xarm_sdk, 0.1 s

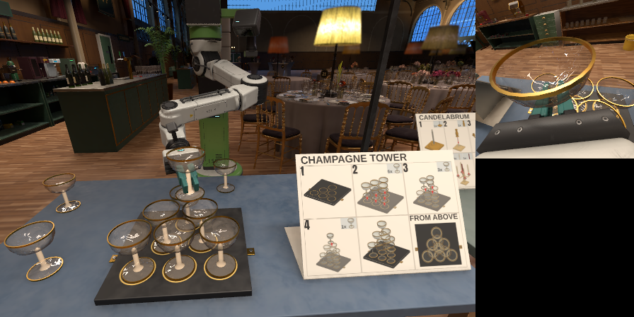R 1010 -12 203, 88 32 -34, 34 -94 0, 15. Base. Camera 1528 78 487, -92 5 -38, 6 100 -1
arm.set_servo_cartesian([1010.0, -12.4, 203.0, 179.7, -70.0, 20.4])
arm.set_gripper_position(139)
base.move(0.0, 0.0, 0.0)

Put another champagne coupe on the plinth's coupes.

arm.set_servo_cartesian([1022.5, -7.7, 201.1, 179.7, -70.0, 20.4])
arm.set_gripper_position(0)
base.move(0.1, -0.1, 0.0)
